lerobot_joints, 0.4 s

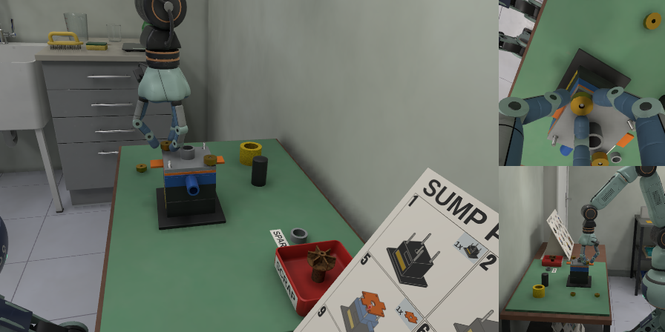R joints -11 7 121 -2 43 13, 361 77 148, 0 1 -100, 100 0 0, 29, tips 0 -23 146, 20 11 146, -19 11 147. Torso joints 235. Base. Camera 331 -611 435, 26 86 -45, 96 -26 6
{"j1.pos": -11.5, "j2.pos": 6.6, "j3.pos": 121.2, "j4.pos": -2.4, "j5.pos": 42.7, "j6.pos": 13.0, "grip.pos": 21, "thumb_x.pos": 0.0, "thumb_y.pos": -23.0, "thumb_z.pos": 146.3, "index_x.pos": 19.7, "index_y.pos": 11.0, "index_z.pos": 146.1, "middle_x.pos": -19.5, "middle_y.pos": 11.0, "middle_z.pos": 146.5, "t1.pos": 234.7, "forward.pos": 0.0, "left.pos": 0.0, "turn_left.pos": 0.0}

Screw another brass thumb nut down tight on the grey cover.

{"j1.pos": -11.5, "j2.pos": 6.7, "j3.pos": 121.0, "j4.pos": -2.3, "j5.pos": 43.1, "j6.pos": -42.2, "grip.pos": 20, "thumb_x.pos": 0.0, "thumb_y.pos": -23.1, "thumb_z.pos": 146.3, "index_x.pos": 19.7, "index_y.pos": 11.2, "index_z.pos": 146.1, "middle_x.pos": -20.0, "middle_y.pos": 10.4, "middle_z.pos": 146.8, "t1.pos": 234.7, "forward.pos": 0.0, "left.pos": 0.0, "turn_left.pos": 0.0}
